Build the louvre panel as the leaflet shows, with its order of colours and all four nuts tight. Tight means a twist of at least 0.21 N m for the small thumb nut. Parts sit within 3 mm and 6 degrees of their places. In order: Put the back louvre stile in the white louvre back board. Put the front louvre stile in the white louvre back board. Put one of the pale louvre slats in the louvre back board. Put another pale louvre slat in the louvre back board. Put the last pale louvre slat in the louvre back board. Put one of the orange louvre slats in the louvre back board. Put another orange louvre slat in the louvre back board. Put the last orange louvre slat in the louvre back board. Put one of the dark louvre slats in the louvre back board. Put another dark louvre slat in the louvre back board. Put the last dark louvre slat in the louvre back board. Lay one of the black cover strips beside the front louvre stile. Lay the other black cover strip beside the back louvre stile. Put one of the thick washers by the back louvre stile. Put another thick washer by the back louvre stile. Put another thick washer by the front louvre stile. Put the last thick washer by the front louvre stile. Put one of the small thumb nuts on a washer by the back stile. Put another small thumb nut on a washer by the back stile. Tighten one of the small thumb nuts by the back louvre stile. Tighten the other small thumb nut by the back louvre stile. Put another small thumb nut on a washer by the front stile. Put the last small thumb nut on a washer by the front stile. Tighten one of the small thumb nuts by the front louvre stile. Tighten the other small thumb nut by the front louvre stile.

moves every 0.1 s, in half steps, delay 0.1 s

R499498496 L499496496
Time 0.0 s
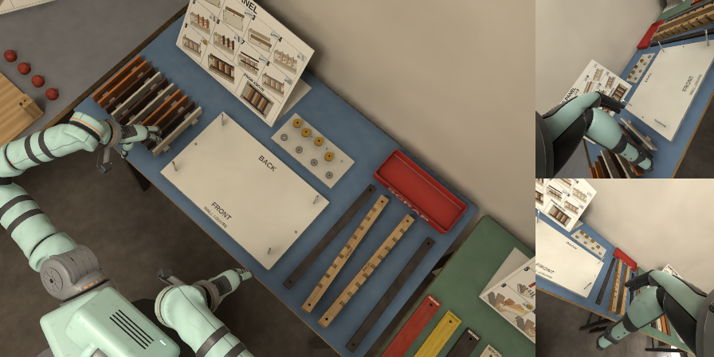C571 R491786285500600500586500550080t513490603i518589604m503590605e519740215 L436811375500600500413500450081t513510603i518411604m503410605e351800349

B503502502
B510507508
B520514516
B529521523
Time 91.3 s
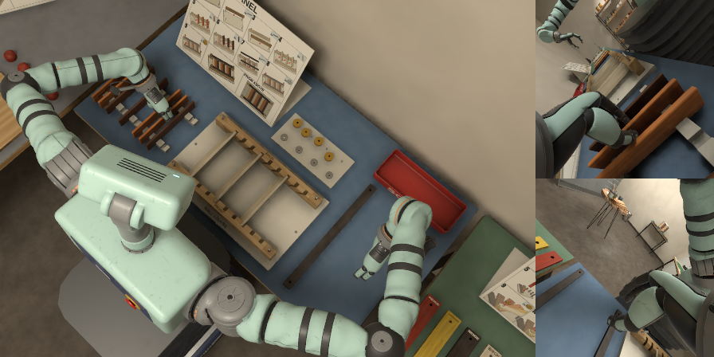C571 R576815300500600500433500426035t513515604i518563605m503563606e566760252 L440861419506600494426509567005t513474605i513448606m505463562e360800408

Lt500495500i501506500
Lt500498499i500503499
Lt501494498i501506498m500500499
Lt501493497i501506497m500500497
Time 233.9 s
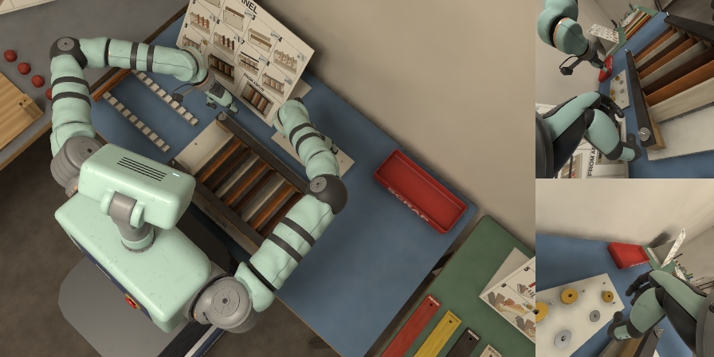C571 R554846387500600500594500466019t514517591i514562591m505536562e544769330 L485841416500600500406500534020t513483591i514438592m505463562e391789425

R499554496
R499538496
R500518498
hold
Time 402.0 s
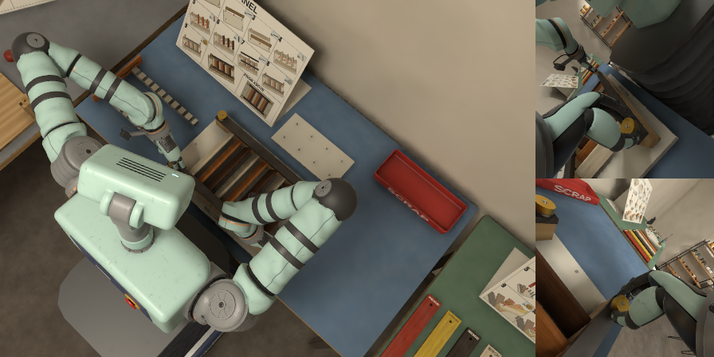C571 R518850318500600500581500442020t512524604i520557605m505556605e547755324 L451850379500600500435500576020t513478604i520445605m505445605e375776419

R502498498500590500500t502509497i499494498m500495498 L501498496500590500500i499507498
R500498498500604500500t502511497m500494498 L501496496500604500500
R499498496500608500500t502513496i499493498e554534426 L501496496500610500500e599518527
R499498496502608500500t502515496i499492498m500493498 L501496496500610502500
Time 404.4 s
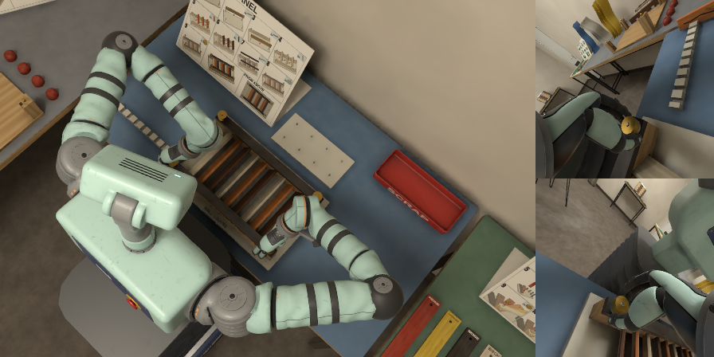C571 R518850318499600501418500443030t513518604i520560605m506560605e571772277 L451850378499600500593501538029t515481604i520440605m505440605e424782426

R498496498500390498500 L498498498500392498500
R498496498500390498500 L498498500500392500500t499500500
R500498498500390498500 L498498498500392500500
R500498498501390496500 L498498498500394498500
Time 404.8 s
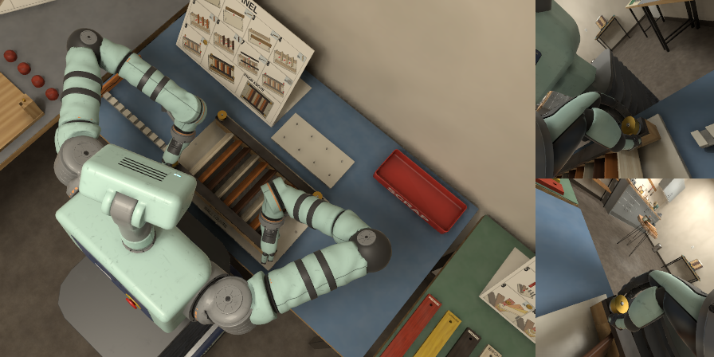C571 R518850318499600500488500401030t513518604i520560606m506560605e565767300 L451850379499600500534500594029t513482605i520440605m505440605e403782427

R500496498502390498500 L498498498500392498500
R502496498500392498500t500503500i500496500m500498500e438456574 L498498498500394498500t500497500i500503500m500502500
R502498498500402498500t500505500i500494500m500495500 L497496496502404498500t500494500i500505500m500504500
R502498498500420498500t500505500 L499496496500420498500i500505500
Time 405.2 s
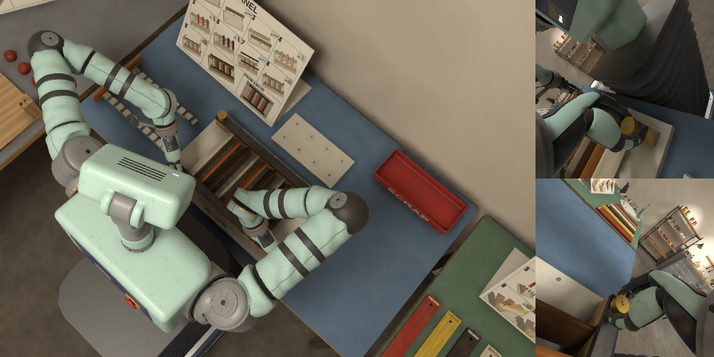C571 R518850318500600500565500424028t513519604i520559606m506560605e553758318 L451850379499600500454500589027t513481605i520441605m505441605e382779423

R502498498500454500500t500501500i500498499m499500500 L501496494498454498500t500499500i500501500m500499500
Rt500504499i500497499m500499499 Lt501494498i500501499m500500499
R502498498502498500500t500510497i499494498m500497498 L501498494502498500500t502488497i499504499m500503499
Lt503482495i499507498m500507498
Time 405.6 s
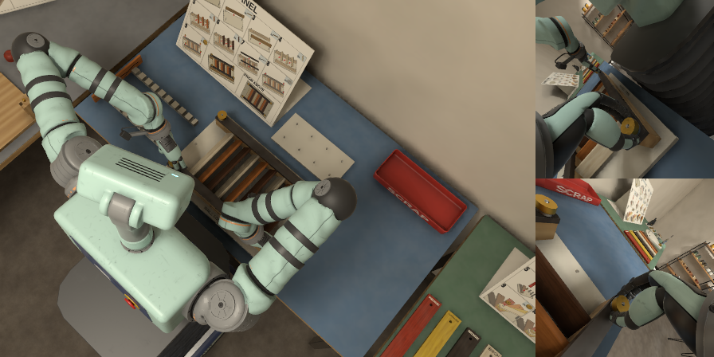C571 R518850318500600500584500446023t513522604i520557605m505558605e546754324 L451850379500600499431500572024t511480605i520444605m505442604e375776419

Rt501510498i499494499m500495499
R499496496500506500500 L501496494500506500500t503483495i499507498m500505499
R499496496500536500500i499493499 L501496494500536500500
R499498496500568500500 L499496494500568500500
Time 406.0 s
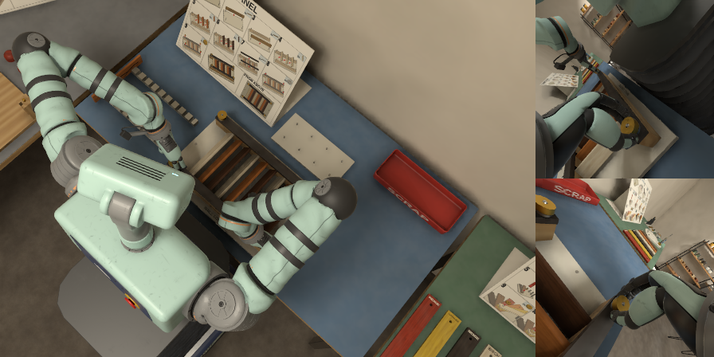C571 R518850318500600500581500442021t513523604i520556606m505557605e546755324 L451850379500600500434500575020t511478604i520445605m505445604e375776420

R499498496500590500500i499493498 L501498494500592500500
R499498496502604500500t500510497m500495498 L501498494500606500500
R497498496502608502500t500511497i499493498m500494498 L499496494500610500500e597522525
R497498496500608502500t501512497 L497496495500610500500
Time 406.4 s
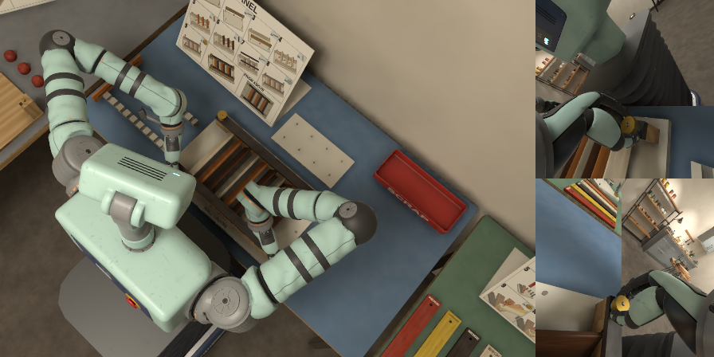C571 R518850318501600500522500403020t513523604i520556606m506557605e557761313 L451850379500600499499501600020t513477604i519444605m505446604e388781425

R497498496500606500500 L497496495502610500500
R495498497500606500500e537530409 L497496495502612500500
R496496499500608502500 L497496496502612500500
R496496499502608502500t500511496i499494498m499496498 L498496498502610500500
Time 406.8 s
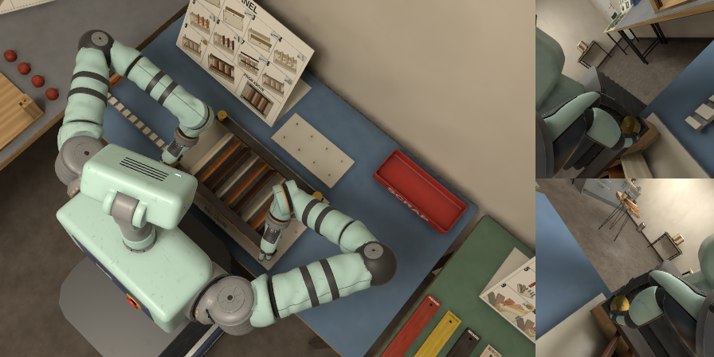C571 R518850318500600500443500418020t514523604i520555605m506556605e568769293 L451850378500600499574500567019t513477604i519444605m505446604e409784427

R496498499502608500500 L496496499502610500500t500485496i499509498m500504498
R496498499500608500500t499510497i499495499m499497499 L496498499500612502500
R496496501500606500500t500514496i499495498m500497499e494498401 L498498500500612502500
R496496501500604500500t500511497i499496499 L498496502502608500500t499490497i500508498m500503498
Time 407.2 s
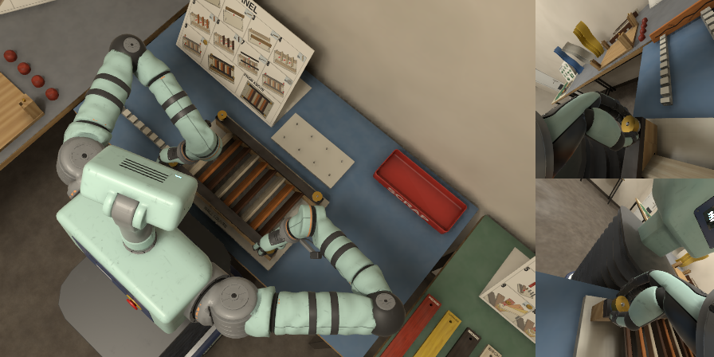C571 R518850317501600500401501488020t513522604i520555605m505556604e571773269 L451850378499600499599501490019t513476604i520443605m505445604e428783425

R496496501500596502500t501504499i500498499m500499499 L498496502502598498500t500497499i500503499m500502499
R496496503502582502500t501499500i500501500m500501500 L498498502500584498500t501501500i500500499m500501500
R496496503500548500500t501499500i500502500m500501500 L500498502500550500500t501502500i499499500m500499500
Rt501498500i500502500m500502500 Lt500502500i499499500m500498500
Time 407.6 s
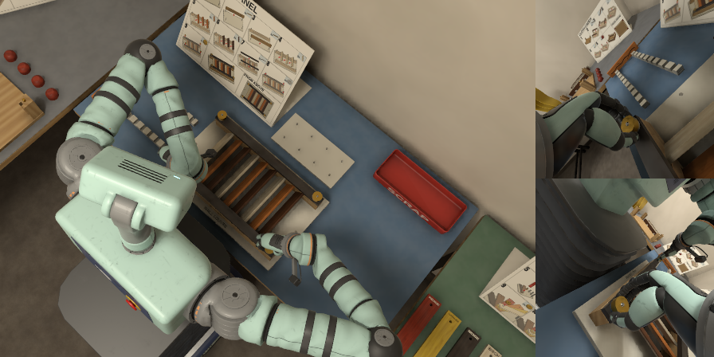C571 R518850317500600500414500551023t513521604i521555605m505557604e568771252 L451850378500600499572500430021t513477604i520441605m505444604e437783422

R498500500500502500500t501498500i500503500m500503500 Lt500503500i500498500m500498500
R498500500500494500500t501495500i500507500m500506500 L500498502500496498500t500506500i500495500m500494500
R498498498500464500500t500494500i500507500 L498498500500466498500t500507500i500494500m500492500
R498498498500432500500t499496500m500505500 L498498498502434500500t500506500i500496500m501492500
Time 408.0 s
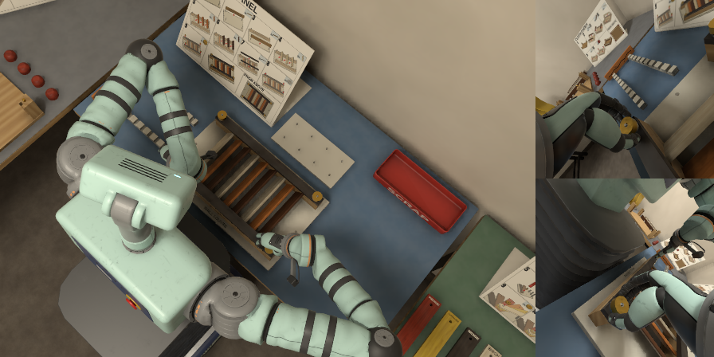C571 R518850318500600500413500549031t514517604i521560605m505561604e568771251 L451850378500600499573500432029t513481604i520438605m505440605e438783422

R496498501500410500500i499503500e518504578 L498498498500410502500m500496501
R496496501500396500500m500502500 L498498500500396500500m500500501
R496496501500392500500m500501500 L496498501500392500500
R496496501500392498500m500500501 L496498499500392500500m500501500e424508519
